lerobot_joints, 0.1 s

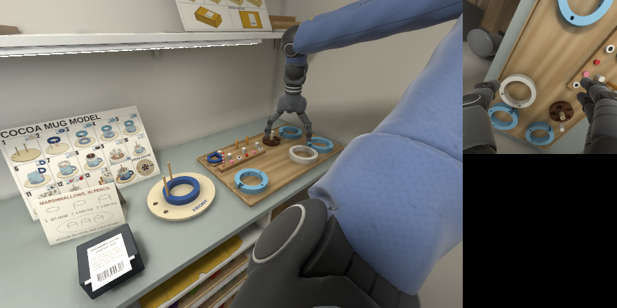R joints 33 133 -49 111 -70 26 79, 275 -859 152, -2 -6 -100, 99 14 -2, 147, tips 0 -85 177, 15 84 178, -15 84 178. Torso joints 589. Base. Head -60 32. Camera 97 -85 527, 43 -73 -53, -86 -51 0
{"j1.pos": 33.2, "j2.pos": 133.3, "j3.pos": -49.4, "j4.pos": 111.1, "j5.pos": -70.1, "j6.pos": 25.9, "j7.pos": 78.8, "grip.pos": 96, "thumb_x.pos": 0.0, "thumb_y.pos": -85.4, "thumb_z.pos": 177.0, "index_x.pos": 15.2, "index_y.pos": 84.3, "index_z.pos": 178.2, "middle_x.pos": -15.2, "middle_y.pos": 84.0, "middle_z.pos": 178.2, "t1.pos": 589.1, "forward.pos": 0.0, "left.pos": 0.0, "turn_left.pos": 0.0, "pan.pos": -59.6, "tilt.pos": 31.7}

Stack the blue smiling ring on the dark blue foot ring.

{"j1.pos": 34.4, "j2.pos": 132.5, "j3.pos": -52.0, "j4.pos": 106.8, "j5.pos": -72.1, "j6.pos": 25.6, "j7.pos": 92.3, "grip.pos": 96, "thumb_x.pos": 0.0, "thumb_y.pos": -85.2, "thumb_z.pos": 177.1, "index_x.pos": 15.2, "index_y.pos": 84.2, "index_z.pos": 178.3, "middle_x.pos": -15.2, "middle_y.pos": 83.9, "middle_z.pos": 178.2, "t1.pos": 589.1, "forward.pos": 0.0, "left.pos": 0.0, "turn_left.pos": 0.0, "pan.pos": -59.6, "tilt.pos": 31.7}
